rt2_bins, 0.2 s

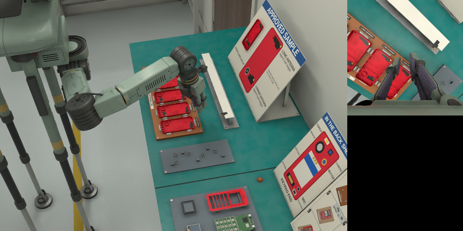R 663 -210 79, 22 12 -97, 64 -77 5, 22. Base. Camera 423 -1399 1203, 9 71 -70, 98 -17 -5

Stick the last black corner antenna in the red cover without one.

0 142 122 130 134 123 99 208 128 128 128
